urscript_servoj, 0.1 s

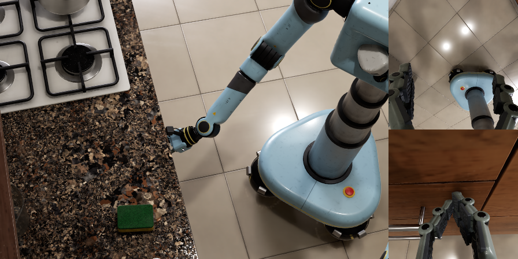R joints 8 16 48 -67 -26 -75, 466 -537 74, 60 -59 -53, -70 -71 -1, 0. L joints 52 0 65 0 -115 0, 615 241 401, 0 0 -100, 0 -100 0, 104. Torso joints 402. Camera 1255 -41 2103, -42 -18 -89, -51 86 6
servoj([0.1420, 0.2816, 0.8434, -1.1743, -0.4582, -1.3049]) # right
rq_move(255) # right
servoj([0.9156, -0.0003, 1.1415, 0.0004, -2.0029, 0.0007]) # left
rq_move(0) # left
set_torso([0.402])

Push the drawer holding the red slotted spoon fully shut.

servoj([0.0930, 0.2787, 0.9278, -1.1124, -0.4848, -1.3674]) # right
rq_move(157) # right
servoj([0.9135, 0.0005, 1.1464, 0.0012, -2.0051, 0.0005]) # left
